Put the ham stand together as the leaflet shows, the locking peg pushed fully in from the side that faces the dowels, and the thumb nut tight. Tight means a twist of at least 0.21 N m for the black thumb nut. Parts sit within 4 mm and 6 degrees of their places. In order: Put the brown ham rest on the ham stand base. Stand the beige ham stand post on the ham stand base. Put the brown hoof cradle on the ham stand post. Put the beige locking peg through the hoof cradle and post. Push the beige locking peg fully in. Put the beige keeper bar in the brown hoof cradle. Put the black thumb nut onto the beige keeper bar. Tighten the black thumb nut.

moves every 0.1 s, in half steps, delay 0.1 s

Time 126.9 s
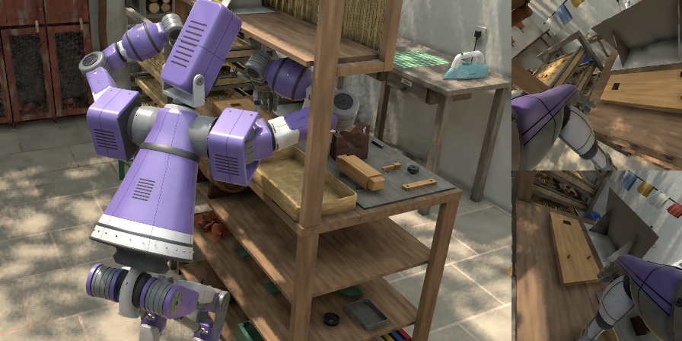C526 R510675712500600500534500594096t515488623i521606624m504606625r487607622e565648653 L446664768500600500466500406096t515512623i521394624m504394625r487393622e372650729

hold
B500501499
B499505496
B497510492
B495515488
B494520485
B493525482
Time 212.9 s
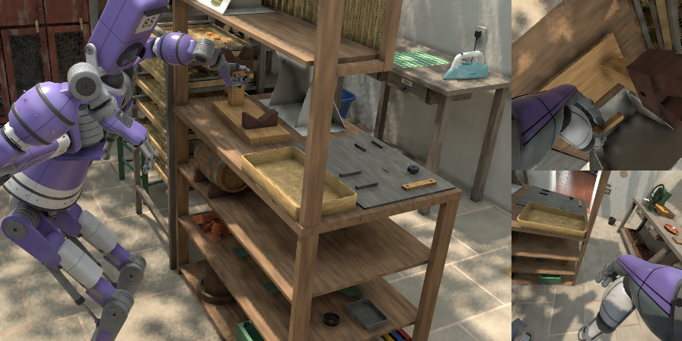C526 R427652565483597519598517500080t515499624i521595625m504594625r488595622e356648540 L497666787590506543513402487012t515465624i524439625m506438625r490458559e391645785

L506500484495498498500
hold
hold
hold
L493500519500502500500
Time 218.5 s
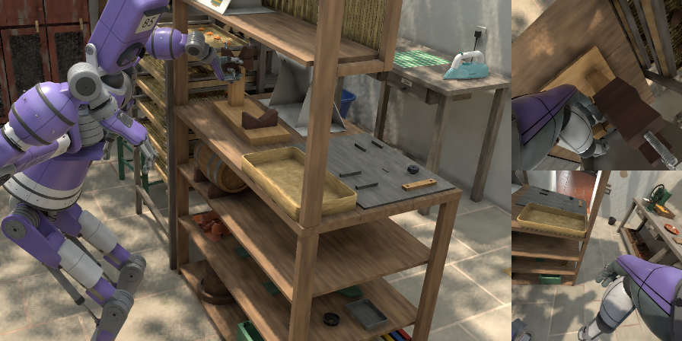C526 R427652565483597519598517500080t515499624i521595625m504594625r488595622e356648540 L489666805592506540510401491034t515478624i524428626m506428625r490460566e377643782

L524494451502490499500
L524484462502488499500
L518476483500486500500
L513474500500488500500
L507484506
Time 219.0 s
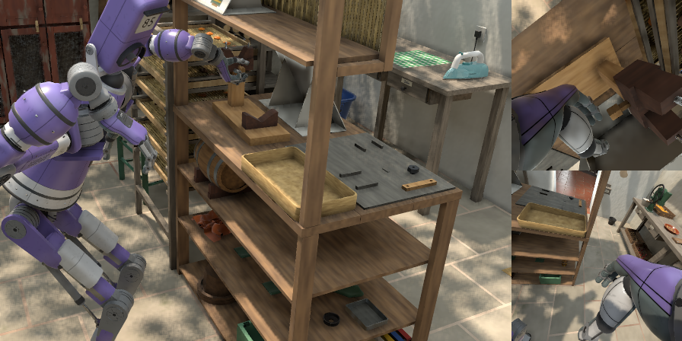C526 R427652564483597519598517500080t515499624i521595625m504594625r488595622e356648540 L495663796587506548511401492034t515478624i524428626m506428625r490460566e387645784

L501494502500498500500
L500498500
hold
hold
L496502506
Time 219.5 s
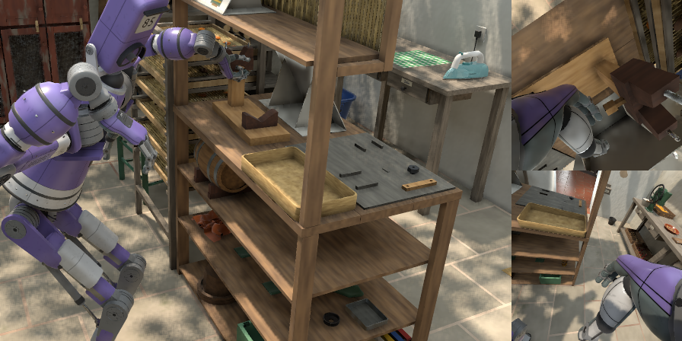C526 R427652564483597519598517500080t515499624i521595625m504594625r488595622e356648540 L495661796586506551511401492034t515478624i524428626m506428625r490460566e389645784

L495502513501500502500
L494500516
L493500514
L495500513
L495500513e496508500
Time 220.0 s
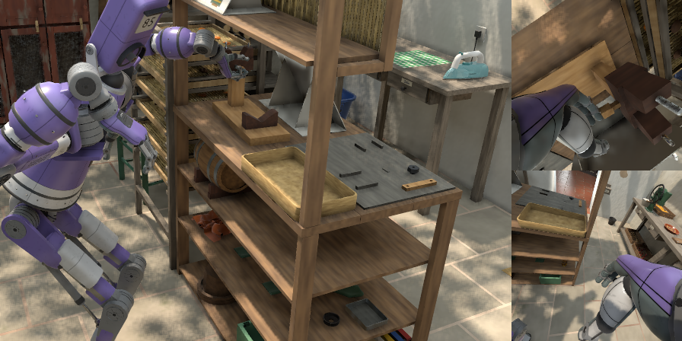C526 R427652565483597519598517500080t515499624i521595625m504594625r488595622e356648540 L494661800586506551512401492034t515478624i524428626m506428625r490460566e388644784

L495500513e491504500
L494500511e493500499
L494500511
L495500509
L497500508
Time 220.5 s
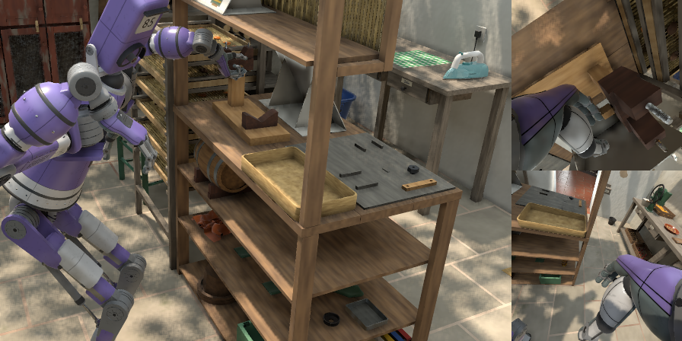C526 R427652564483597519598517500080t515499624i521595625m504594625r488595622e356648540 L493661803586506551512401492034t515478624i524428626m506428625r490460566e386645784

L498500505
hold
L499500503
hold
hold
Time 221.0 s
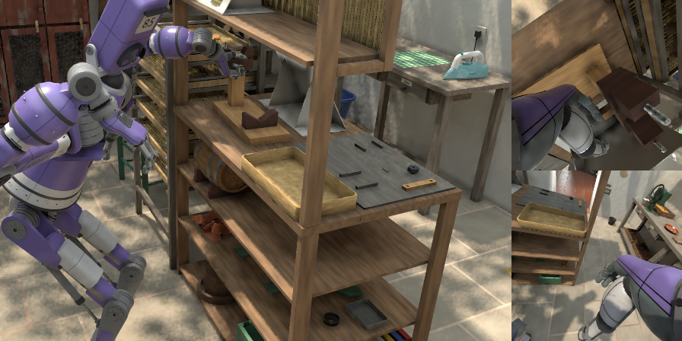C526 R427652564483597519598517500080t515499624i521595625m504594625r488595622e356648540 L492661804586506551512401492034t515478624i524429626m506428625r490460566e385645784

hold
L502500495
L506500489
L511500475
L513502465499502498500t500503500i500497500m500498500
L505504467492510493500t500506500i500494500m500495500
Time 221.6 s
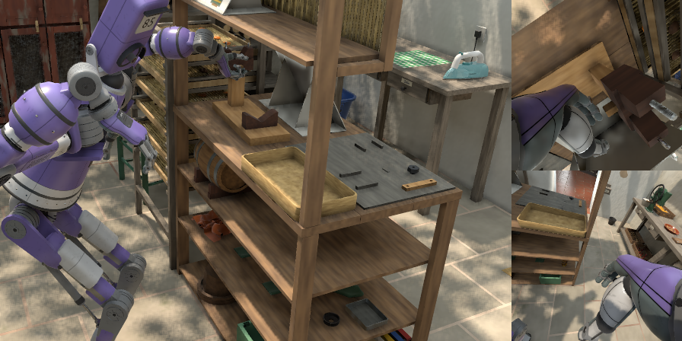C526 R427652565483597519598517500080t515499624i521595625m504594625r488595622e356648540 L494661800586506551512401492035t515478624i524429626m506428625r490460566e386645784

L488506475484520485500m500495500
L457516478475526479500
L433526478468530475500e377504469
L437524483471526476500
L454516491476520478500
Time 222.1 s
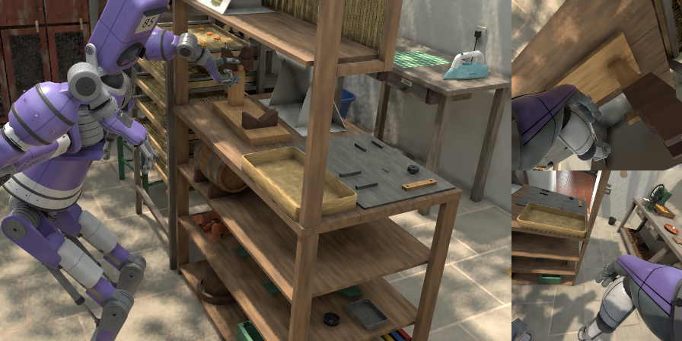C526 R427652565483597519598517500080t515499624i521595625m504594625r488595622e356648540 L485665793595499532495401511046t515483624i524423626m506423625r490460566e370644780

L476510496487510486500
L493502499496504495500
L500500500
hold
hold
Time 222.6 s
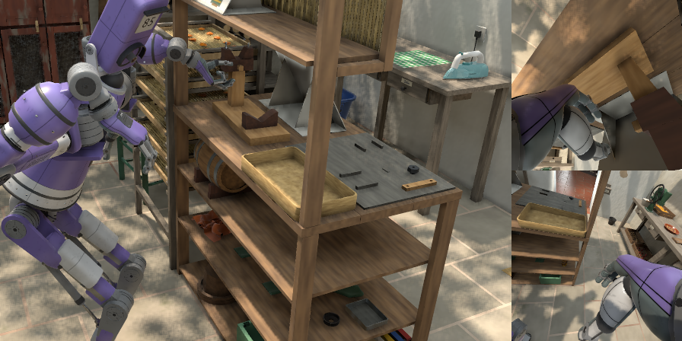C526 R427652564483597519598517500080t515499624i521595625m504594625r488595622e356648540 L481666792596493526488403519046t515483624i524423626m506423625r490460566e360646776

Lt500503501i499496501m500504498
Lt500512501i497486501m499520488
Lt500521500i495478500m499528472
Lt500524498i494478497m500527458
Lt500518498i494486497m501514464
hold
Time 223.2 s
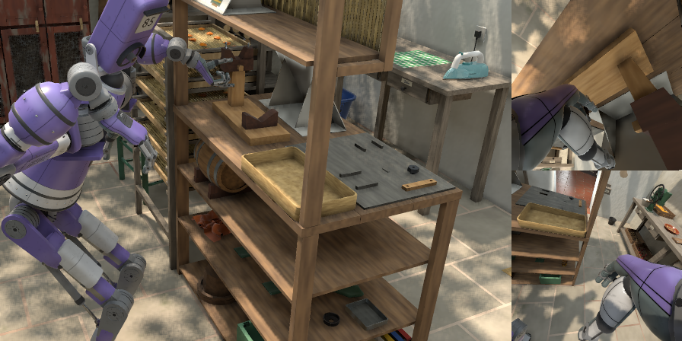C526 R427652565483597519598517500080t515499624i521595625m504594625r488595622e356648540 L481666792596494526488403519062t515503625i519401626m505452596r490460566e360646776

Lm500501492
hold
hold
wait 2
B502500498
B506499492
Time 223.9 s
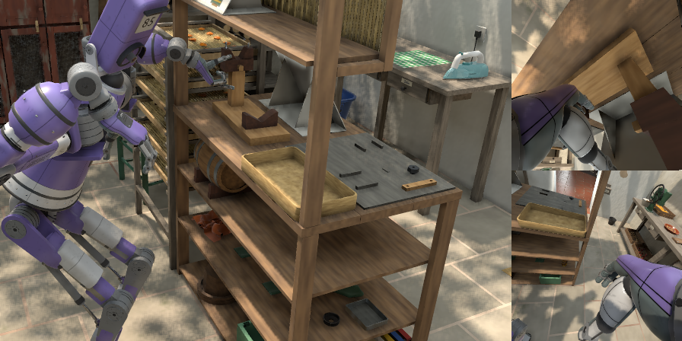C526 R427652565483597519598517500080t515499624i521595625m504594625r488595622e356648540 L481666792596494526488403519072t515512623i515394624m506457575r490460566e360646776

B513497483
B520496472
B527494461
B534493452
B540491445
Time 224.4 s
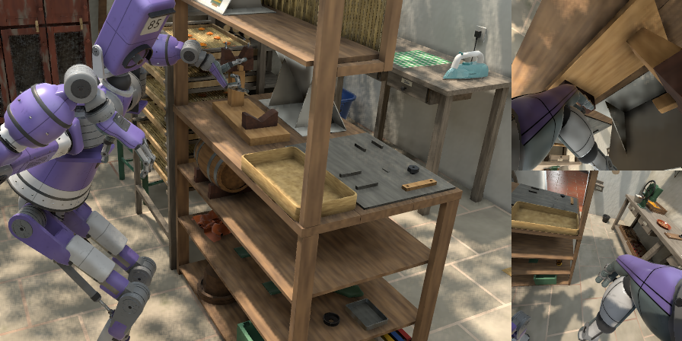C526 R427652558485597521598517492080t515499624i521595625m504594625r488595622e354648539 L499666780598493519490403520072t515512623i515394624m506457575r490460566e377646775

B545490437
B549488430
B552487426
B555486423
B556486421
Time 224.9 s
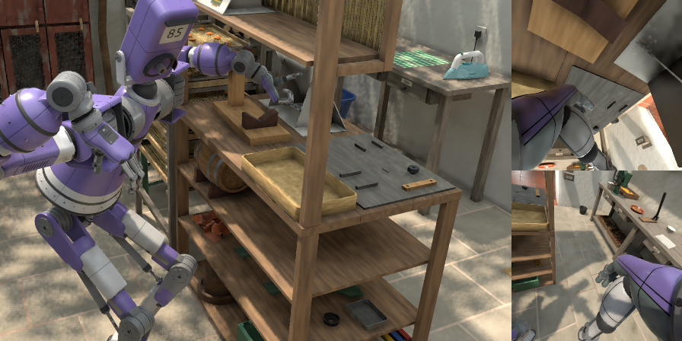C526 R426652540490597524593517469080t515499624i521595625m504594625r488595622e350648539 L548666738600494495495403522072t515512623i515394624m506457575r490460566e428646762

B555486421
B554486422
B554486422
B552487425
B550488430
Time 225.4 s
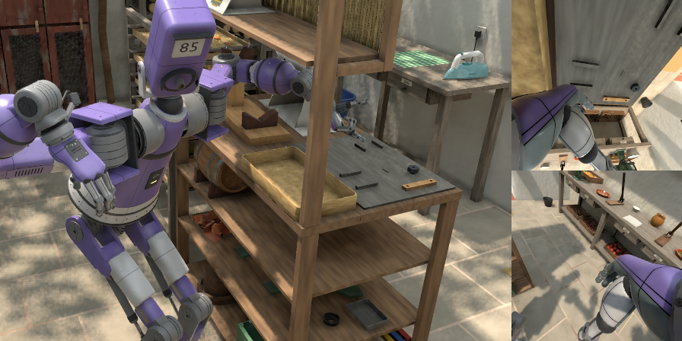C526 R417652518498597525580517443080t515499624i521595625m504594625r488595622e344648539 L592666672594494466502403522072t515512623i515394624m506457575r490460566e484646730

B545489437
B539491445
B533493453
B526495462
B520496471
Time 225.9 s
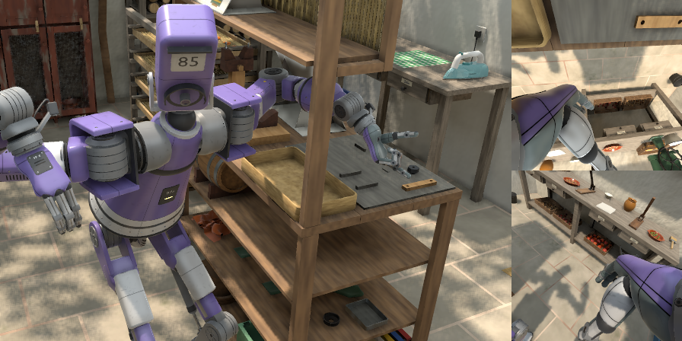C526 R406652503503597526565517426080t515499624i521595625m504594625r488595622e340648541 L612666614584494445507403521072t515512623i515394624m506457575r490460566e520646695

B513497481
B506499492
hold
hold
hold
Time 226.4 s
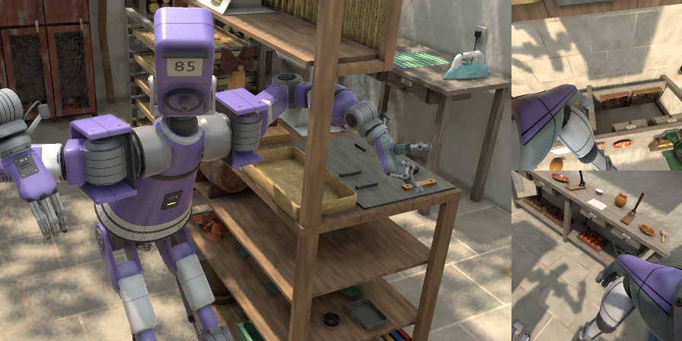C526 R402652500505597525560517422080t515499624i521595625m504594625r488595622e339648542 L614666598580494440508403521072t515512623i515394624m506457575r490460566e528646684

hold
hold
hold
hold
hold
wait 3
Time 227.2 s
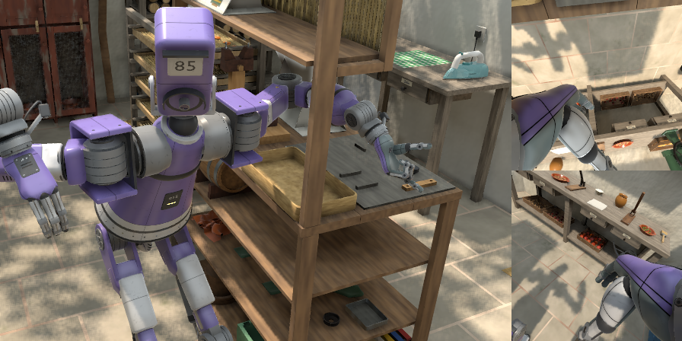C526 R403652500505597525560517422080t515499624i521595625m504594625r488595622e339648542 L614666598580494440508403521072t515512623i515394624m506457575r490460566e528646684

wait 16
L491506518512496508500t500491502i500507502
L481512535526490514500t500486502i500513502
L475516547538486520500t500483501i500516501
L473518555546482523500t500488500i500512500e500464496
L474520558549480526500t500490500i500510500e512464488
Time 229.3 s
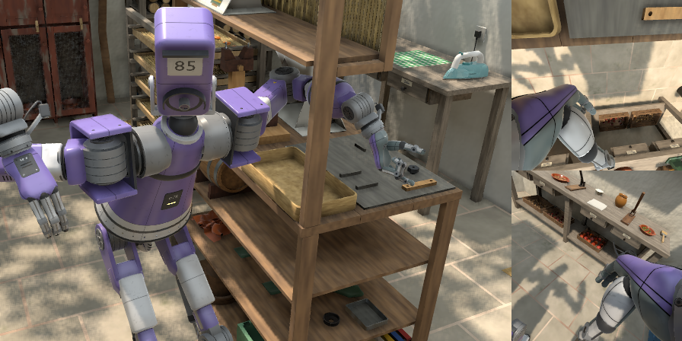C526 R402652500505597525560517422080t515499624i521595625m504594625r488595622e339648542 L610670606584515448518402501048t515497625i515410626m506457574r490460566e526641684

L477520559554480526500t500493500i500511500e521462484
L482518557553480524500t500493500i500504500e529462478
L484518556555480523500i500504500e537466472
L490518553557480522500t500497500i500503500e548474465
L495520551558480520500t500497500e554482459
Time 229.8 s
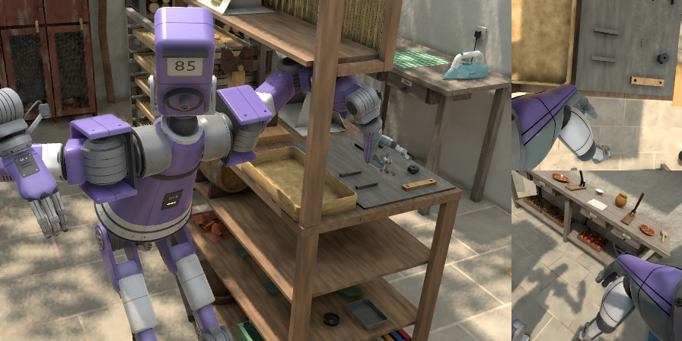C526 R403652500505597525560517422080t515499624i521595625m504594625r488595622e339648542 L604676623583552480542418461033t515486624i515420626m506457574r490460566e531631680

L500522547557482518500t501490499i501511499m500500499r500500499e556492459
L503526545557484518500t500499500i500501500m500499500r500500501e557490451
L509532542559486519500t500501500i500498500e558482444
L513542542561490518500r500500501e560482435
L521554541560500514500e557492434
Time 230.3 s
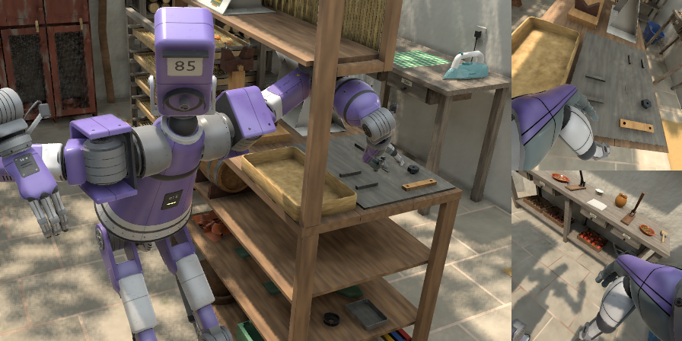C526 R402652500505597525560517422080t515499624i521595625m504594625r488595622e339648542 L605683637572565523561456434028t515483624i515424626m506456574r490460567e546627668

L526562541558508511500e553508438
L530564546554518506500e544514447
L532560545546526503500e532512459
L530548541535528499500e522516472
L525536535525526497500
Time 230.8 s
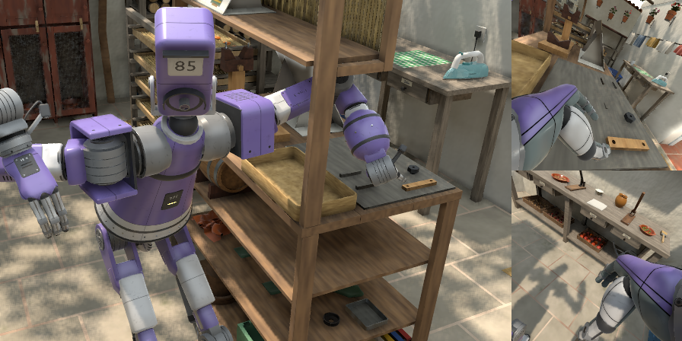C526 R403652500505597525560517422080t515499624i521595625m504594625r488595622e339648542 L612699650573553543552498415030t515484624i515423625m506456574r490460567e558628653

L515518517513516499500
L504504505
hold
L500500500
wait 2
L501500502
L499500503
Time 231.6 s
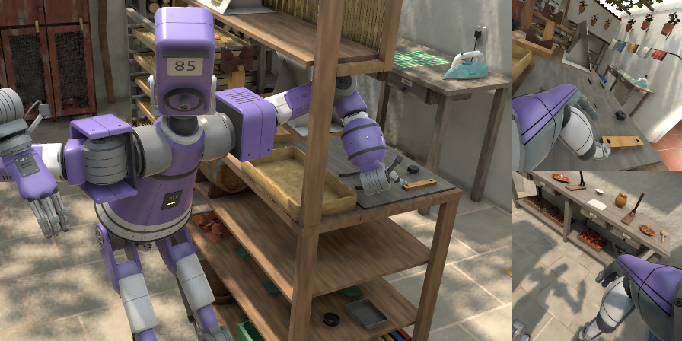C526 R403652500505597525560517422080t515499624i521595625m504594625r488595622e339648542 L615702653577549540544505410030t515484624i515423625m506456574r490460567e560630651

L499500503
hold
hold
L514512507501498497500t500496500i500503500
L528526513t500494500i500505500
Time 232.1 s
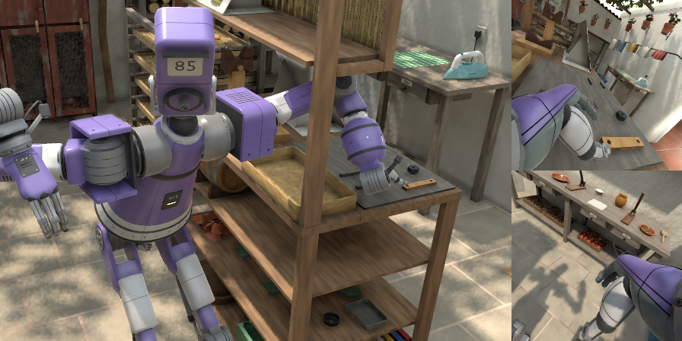C526 R403652500505597525560517422080t515499624i521595625m504594625r488595622e339648542 L615702654578548540544505410030t515484624i515423625m506456574r490460567e560630651

L540540519i500505500
L544542524t500498500
L534532517t501489498i501511498m500501498r500500498
L518518509t500498500i500503500m500501500r500500499
L508510503t501488497i501512497m500500498r500500498
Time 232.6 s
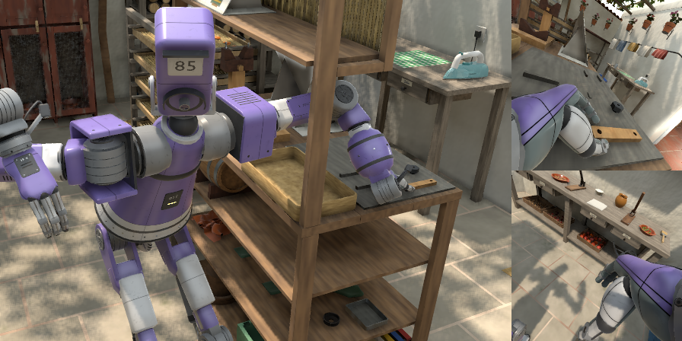C526 R402652500505597525560517422080t515499624i521595625m504594625r488595622e339648542 L625710659577548542545505411015t516474624i516432625m506457573r490460566e562641652

L505510502t501484496i502517495m500500497r500500497
Lt502476492i503523491
Lt502478492i503520492m500500497r500500497
Lt501478492i502519492m500500497r500500497
Li502519493m500500497
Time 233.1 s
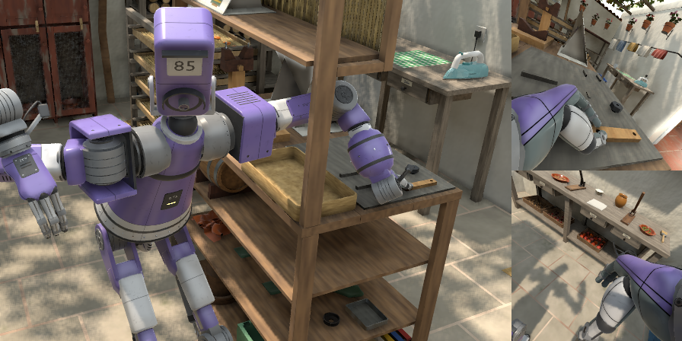C526 R402652500505597525560517422080t515499624i521595625m504594625r488595622e339648542 L625710659578547542545505411001t519464622i517441623m506457570r490460562e562641652

Lt499482493m500500497r500499497
Lm500500497r500499497
Lt500483493i503517493m500500497
Lt499487495i502514495m500500497r500499498
L502506499t499489496i502511496m500500499
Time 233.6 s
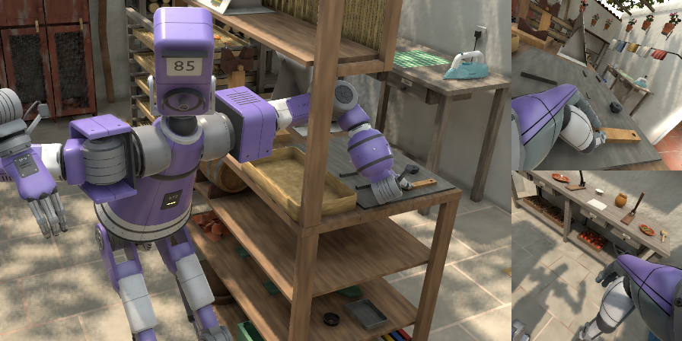C526 R402652500505597525560517422080t515499624i521595625m504594625r488595622e339648542 L625710659578547542545505411001t518465622i516441623m506457565r490459558e562641652

L502496499t498497499i501503499m500500502r500501503
L504486498494500507500t497508501i499493501m500500507r500502507
L507482501490500516500t498514502i499487502r500503507
L509486505484500523500t499515502i499486502m500500504r500500506
L509496505481498526500t500508501i500493501m500500502
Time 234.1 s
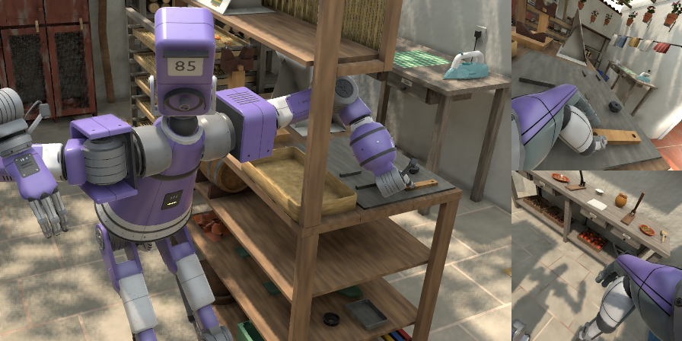C526 R403652500505597525560517422080t515499624i521595625m504594625r488595622e339648542 L626708659574555539544504410014t515474624i515432625m506457570r490461564e561636652

L506506504485500520500i500498500m500500502
L504514503493500510500m500500504
L501514502
L500512500
L500508500
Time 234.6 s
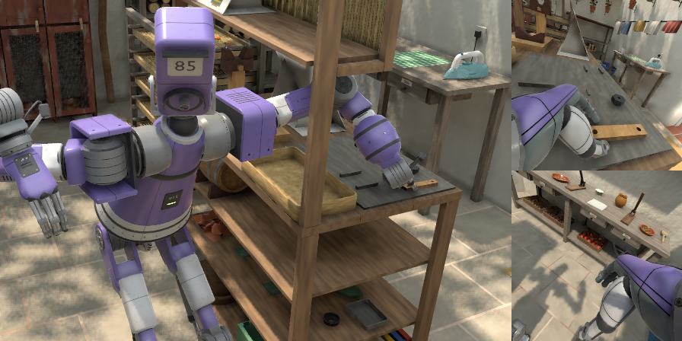C526 R403652500505597525560517422080t515499624i521595625m504594625r488595622e339648542 L627711660566567534545501411022t515479624i515428625m506457574r490460566e561633652

L500504500
hold
Lt499498500i499502500
Lt499496500i499504500
Li500505500
Lt499496500i500505500
Lt499496500i500505500
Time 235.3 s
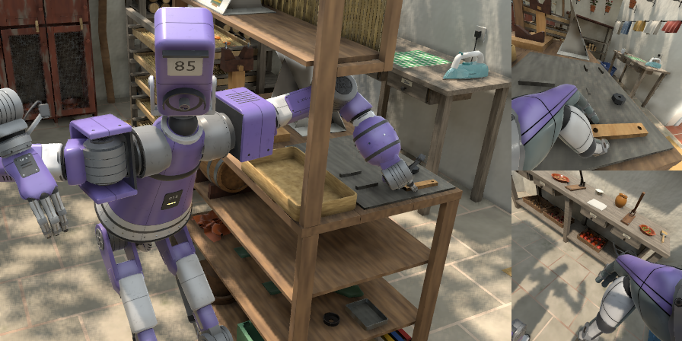C526 R403652500505597525560517422080t515499624i521595625m504594625r488595622e339648542 L627711660566567534545501411018t516476624i515431625m506457575r490460566e561634652

Lt499496500i500504500
Lt499496500
Lt499497499i500504499
Lt500490498i502511497m500500497r500500498
Lt500488497i502514496r500500497
Lt500488497m500500497
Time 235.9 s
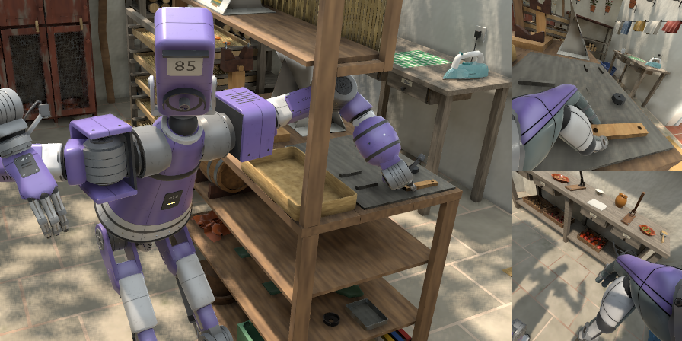C526 R403652500505597525560517422080t515499624i521595625m504594625r488595622e339648542 L627711660566567534545501411010t516472624i516437625m506457573r490459565e561634652

Lt500487497m500500497r500500497
Lt500488497i502510497m500500497r500500497
Lt500489497m500500497
Lt500490497i501509497m500500497r500499497
L500500500t499491498i500508498m500500497
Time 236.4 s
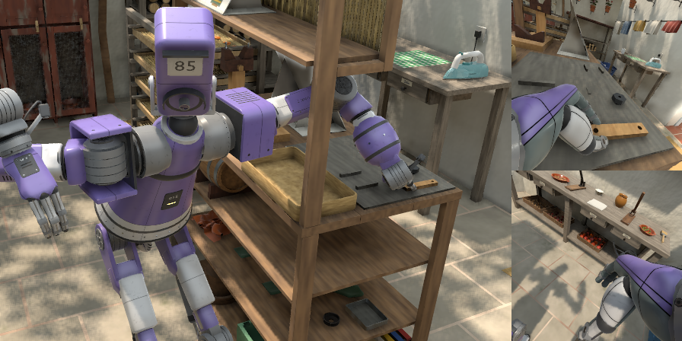C526 R403652500505597525560517422080t515499624i521595625m504594625r488595622e339648542 L627711660566567534545501411010t516472624i516438625m507457568r490459561e561634652

L500494500m500500497r500499497
L500484500i501508498m500500497r500499497
L500470500t500492498
L500462500t501493498i501507498m500499498r500499499
L500472500t501494498i501506498m500499499
